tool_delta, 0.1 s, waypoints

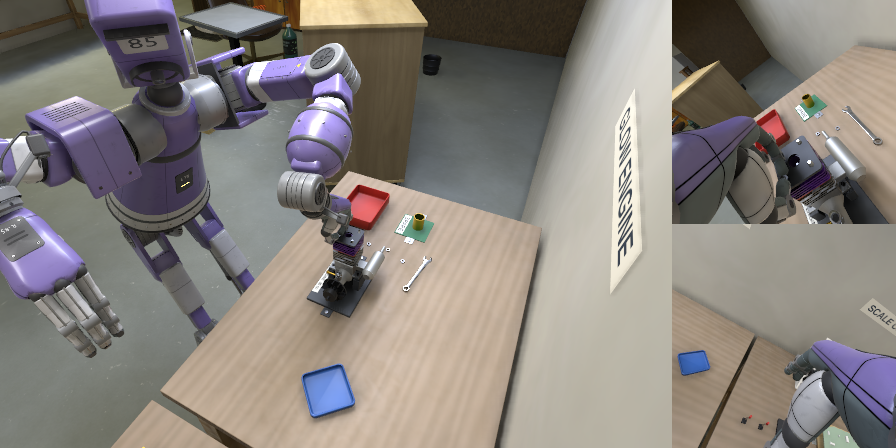R -312 410 299, 0 100 0, 79 0 -61, 96, tips 15 -12 123, 21 106 124, 4 106 125, -13 107 122. L -1 638 653, 0 100 -1, -47 -1 -88, 0, tips 17 -35 106, 21 -55 108, 6 -44 63, -10 -43 56. Base. Camera 796, 0 68 74, 100 1 0

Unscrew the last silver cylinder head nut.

R500501501500500500500 L500500500501499520503t500502500i501497500m500500500r500500500 B500500501
